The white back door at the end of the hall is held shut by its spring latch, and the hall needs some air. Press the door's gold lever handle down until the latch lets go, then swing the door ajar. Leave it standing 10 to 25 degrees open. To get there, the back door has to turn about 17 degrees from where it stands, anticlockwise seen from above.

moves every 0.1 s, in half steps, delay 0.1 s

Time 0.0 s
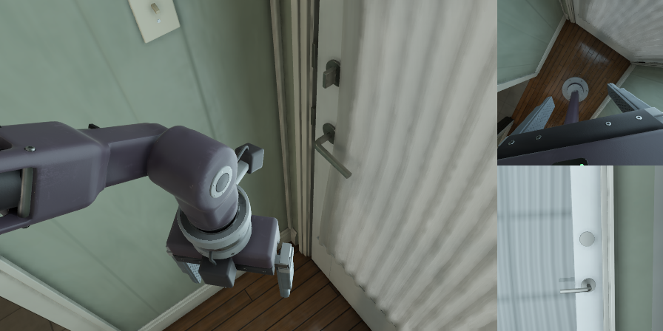C554 R483632297500600500598500481110e445532261

hold
R501502503
R503508518504498500500
R507516545510494499500
R515528573517490499500
R521540601523488498500e532516565
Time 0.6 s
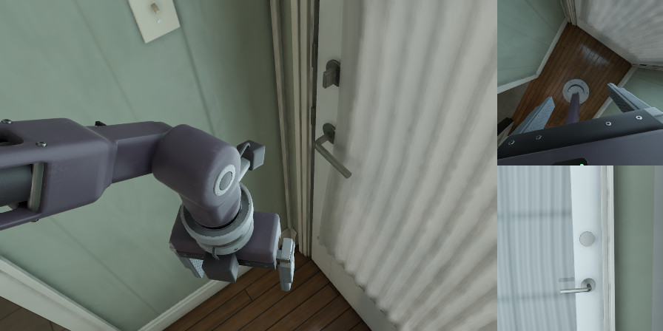C554 R484635303500600504599501484110e448533266

R529552625528486494500e534524584
R539562643530486486500e534536600
R550572653533486478500e532548610
R560580652532486468500e522562621
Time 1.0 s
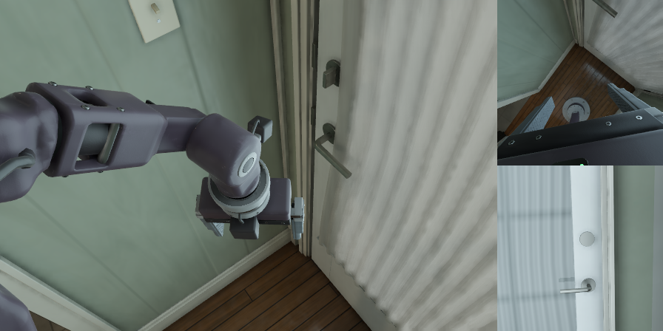C554 R490646328504598521600497493110e455540286

R571586645527486458500e512578626
R580588631522486447500e499592628
R582582614516486437500e485604623
R582572590511486431500
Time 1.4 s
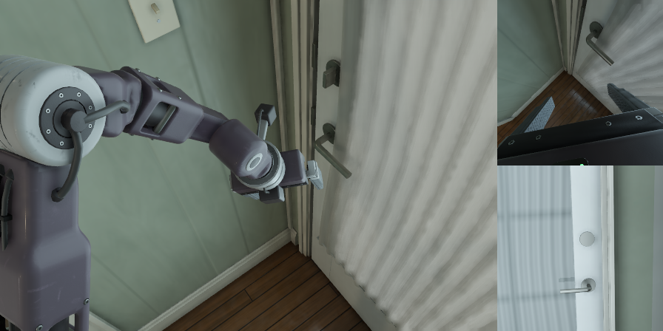C554 R504663356528588538595470501110e455558311

R576560570503486424500e462620601
R567546552499488423500e452624586
R553530536493488425500e447622573
R539514525492488431500e448612552
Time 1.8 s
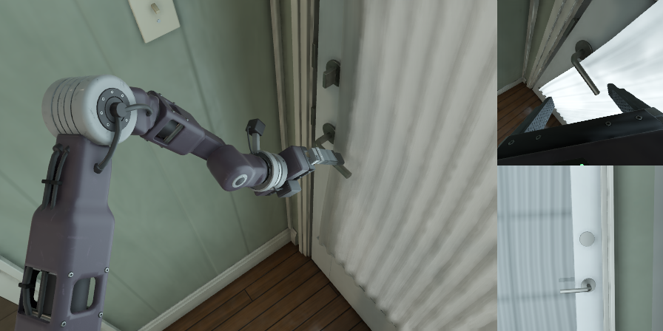C554 R519675369562565543569428508110e447581329

R524502518492490438500e452598538
R514498511491492447500e459584526
R507494504494494458500e468566517
R502496501496496473500e477544509
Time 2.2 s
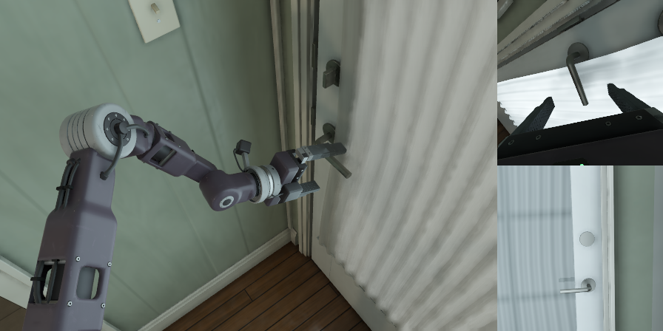C554 R523676372580539545535408517110e439598334

R500498500499500487500e490522505
hold
hold
R502500501501500498500
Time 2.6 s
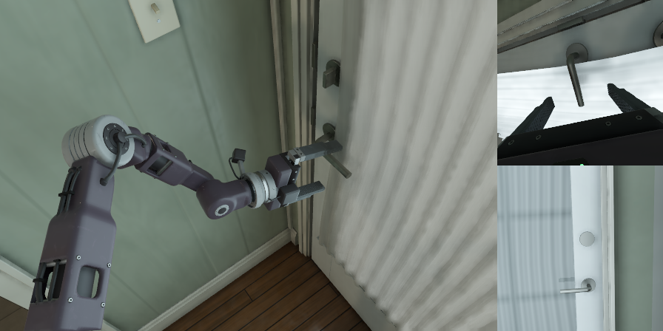C554 R523675372583532545527405518110e438601335

R507504507506498490500
R516506512512498481500
R523510519516500475500
R528512523520500472500
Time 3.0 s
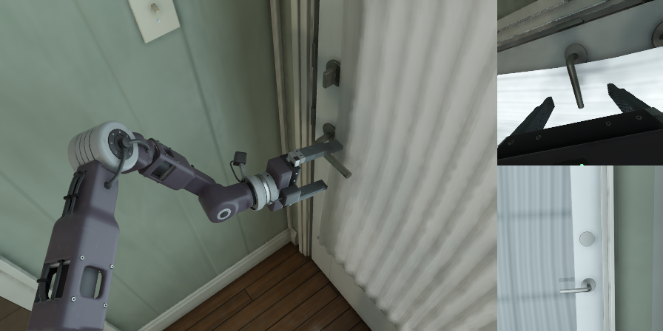C554 R525676374585523547519403513110e438610336

R529512521520500472500
R526508519515498476460
R517506514510498485460
R513504509504500493460
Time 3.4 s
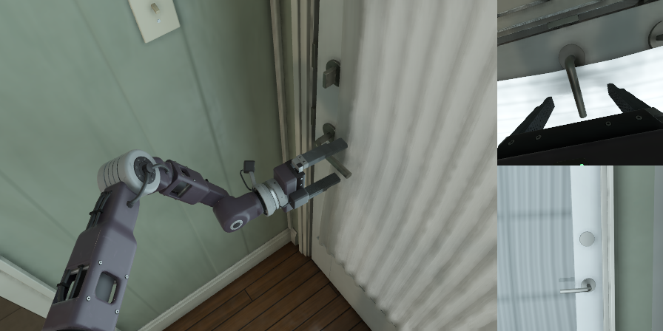C554 R531678378587502548502400502110e441626336

R507502504501500498500
R502500501500500500460
R500500500500498500460
R500498500500500500460
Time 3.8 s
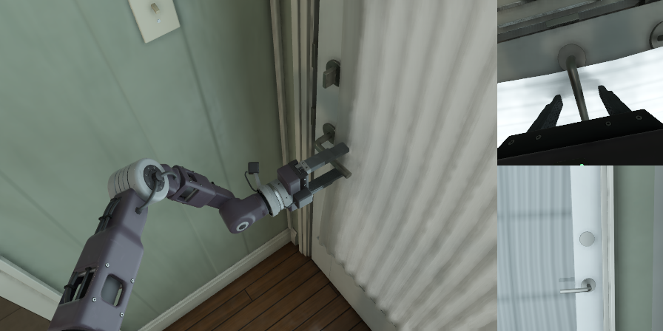C554 R532678379588500548500400500070e442627335

R500500500500500500460
R500500500500500500460
hold
hold
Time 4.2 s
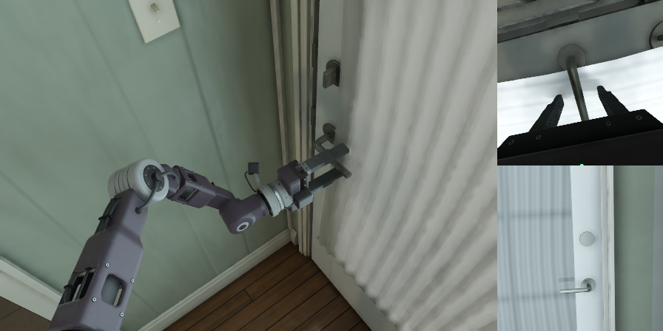C554 R532678379587500549500400500069e442627335

R500500500500500500460
R500500500500500500464
hold
hold
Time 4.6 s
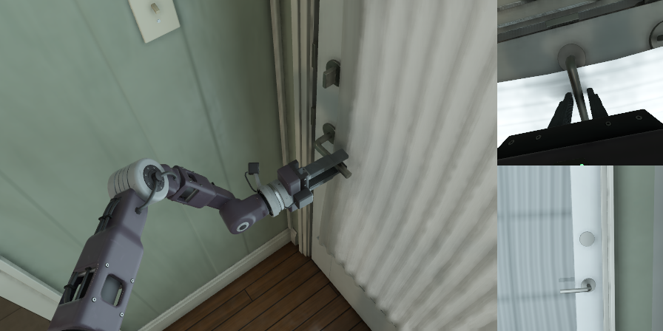C554 R532678379587500549500400500030e442627335

hold
hold
R499506502508500505500
R499512502519500512500
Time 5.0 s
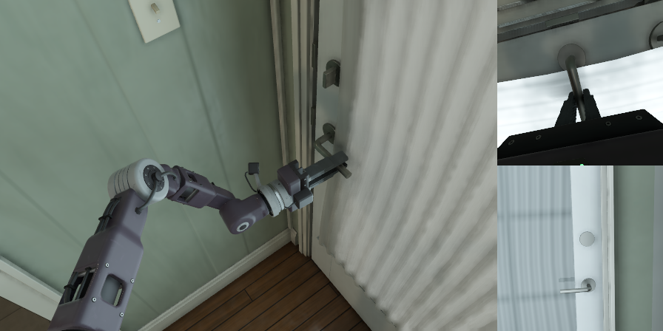C554 R532678379587500549500400500016e442627335

R498520503526500519500
R498524503531500522500
R497526505534500524500
R496526507536500525500
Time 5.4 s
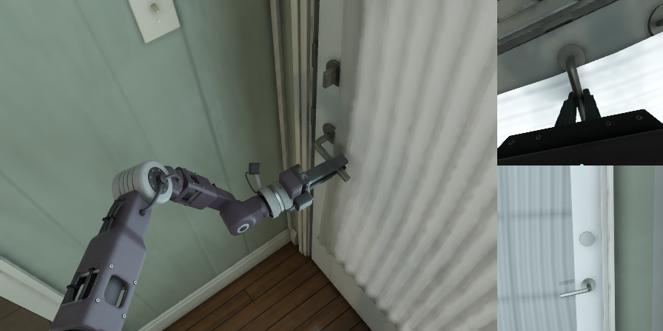C554 R532682379587502549512402482016e444629335

R495524508536500525500
R494524510534500524500
R492520509531500522500
R490518508528498520500
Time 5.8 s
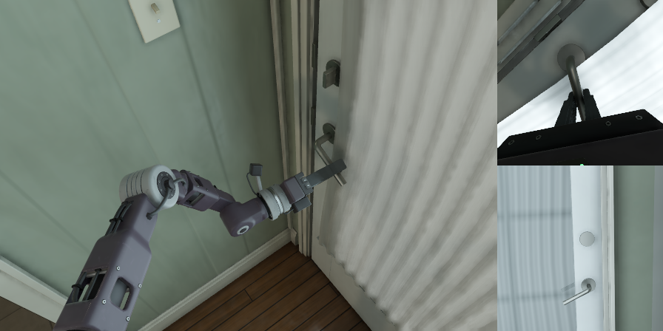C554 R531687380587504549527412460016e446631335

R484512499519498515500
R478506490511496509500
R468502480504494505500
R459502471502492501500
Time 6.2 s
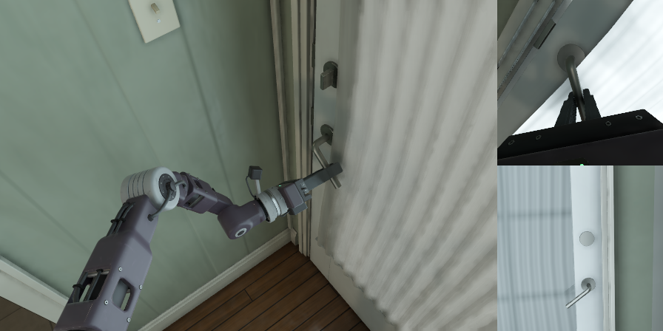C554 R528689379585505552535419452016e444630335

R450498459498490499500
R444496450493490496500
R442492442486488489500
R443486437481488481500
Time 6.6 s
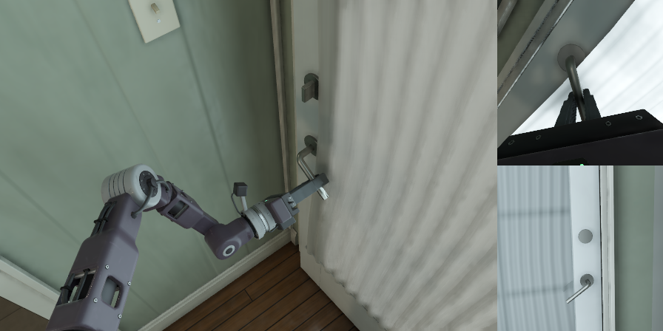C554 R518688371581506558536417458016e434630335

R445484434476488478500
R448482433476488475500
R451480436475488472500
R456478439475490472500
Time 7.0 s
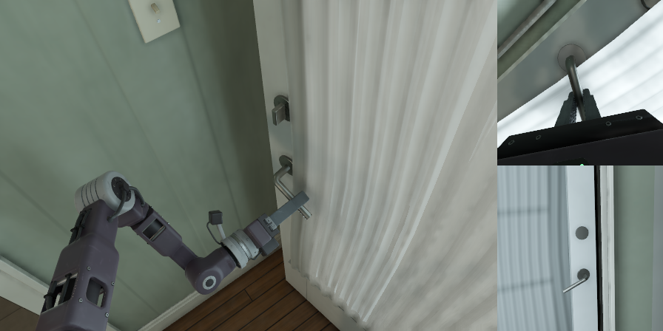C554 R506684357575504566526407475016e422635333

R462478445475492472500
R469480452478492472500
R476482463482494477500
R482486472484496480500
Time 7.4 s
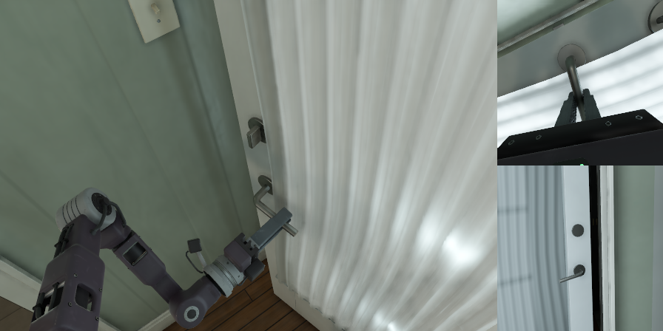C554 R498680346570501571509401493016e414641329

R490488482488498485500
R495492490493500488500
hold
hold
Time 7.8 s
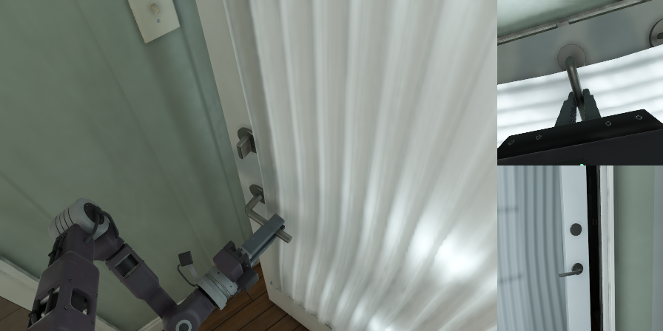C554 R496678343569500572501400500016e412643327

hold
R501500498500500500540
R498500496500500500540e505498503
R497500493500500500540
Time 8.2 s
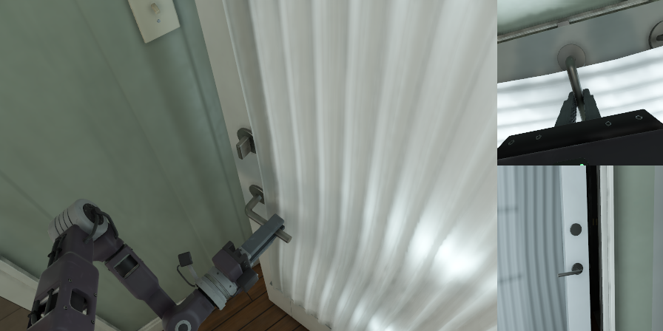C554 R496678343569500572500400500017e412643327

R496500495500500500540
R496500495500500500540
R491500492500502500540
R478500479500504500540
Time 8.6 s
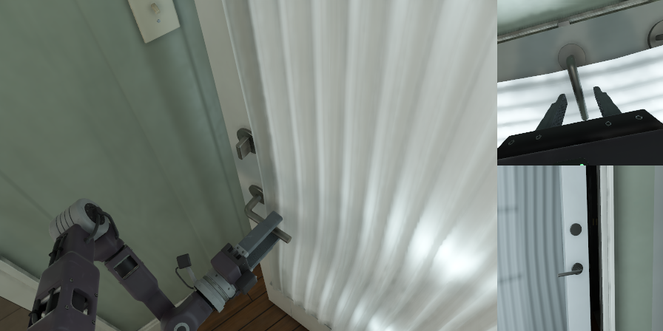C554 R495678342569500572500400500072e412643327

R463500465500508500527
R451500454500510500500
R441500451500512500500
R444500455500512500500
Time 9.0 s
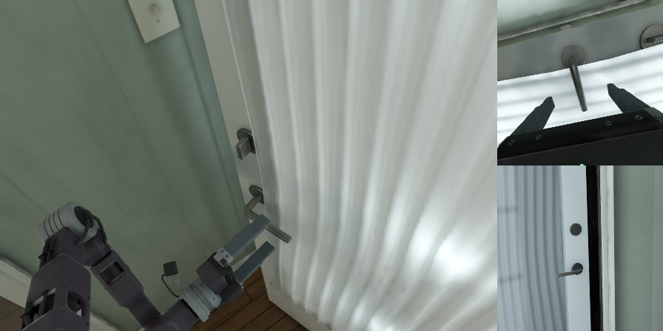C554 R487678334573500568501400500110e404641325

R453500463501510498500
R471500479
hold
R500500500
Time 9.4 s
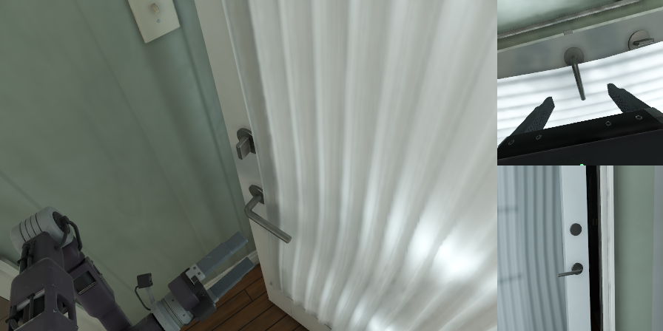C554 R479678328577500564500400500110e398639322

hold
hold
hold
hold
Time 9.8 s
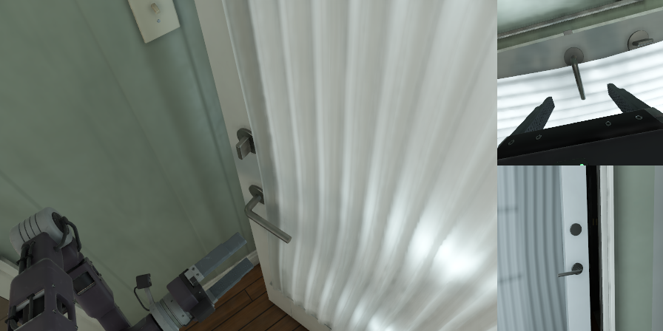C554 R479678328577500564500400500110e399640322

hold
hold
hold
hold
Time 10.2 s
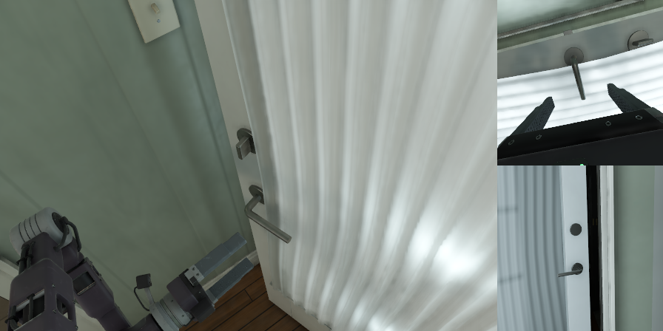C554 R479678328577500564500400500110e399640322

hold
hold
hold
hold
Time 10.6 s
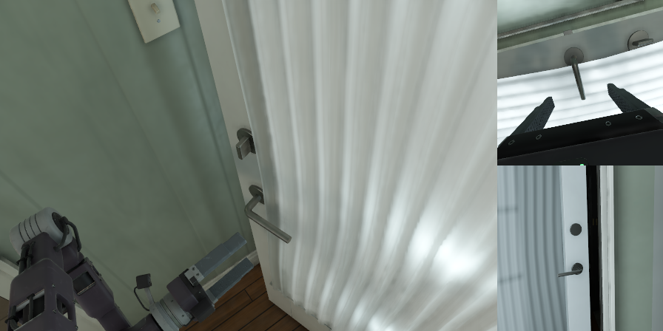C554 R479678328577500564500400500110e399640322

hold
hold
hold
hold
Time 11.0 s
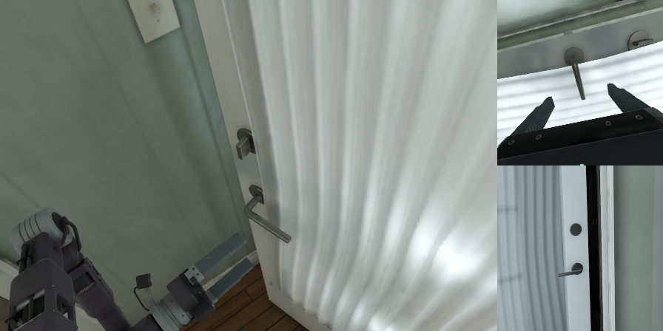C554 R479678328577500564500400500110e399640322

done
